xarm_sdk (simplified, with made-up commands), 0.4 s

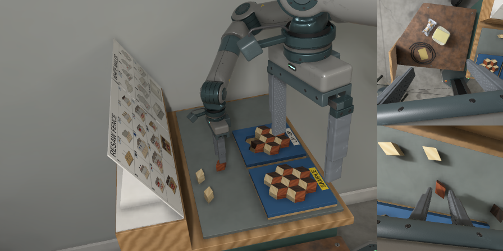R 537 -407 71, 0 0 -100, -17 -99 0, 39. L 646 197 550, 0 0 -100, 0 -100 0, 128. Base. Camera 965 610 955, -26 -79 -56, -91 39 -13
right.set_servo_cartesian([536.9, -406.6, 71.3, 180.0, 0.2, -9.7])
right.set_gripper_position(258)
left.set_servo_cartesian([646.2, 197.5, 549.6, -180.0, 0.1, 0.0])
left.set_gripper_position(850)
base.move(0.0, 0.0, 0.0)

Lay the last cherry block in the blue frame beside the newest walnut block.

right.set_servo_cartesian([537.3, -407.1, 53.8, 180.0, 0.0, -9.7])
left.set_servo_cartesian([646.3, 197.5, 549.6, -180.0, 0.1, 0.0])
